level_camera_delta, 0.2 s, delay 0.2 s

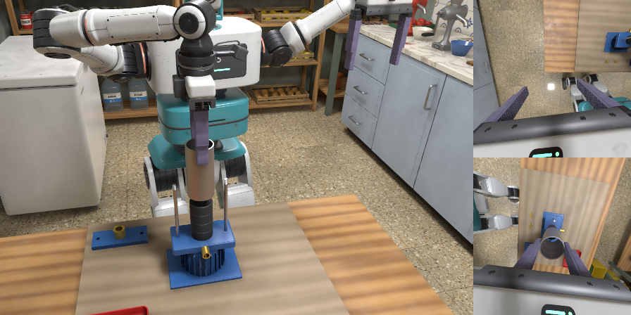R -68 396 707, 0 100 0, 22 0 -97, 59. L 348 285 979, 0 100 0, -93 0 -36, 128. Base. Camera 732, 1 50 86, 100 -2 0

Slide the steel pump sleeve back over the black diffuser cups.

R499518500500500500490 L500500500 B500500500
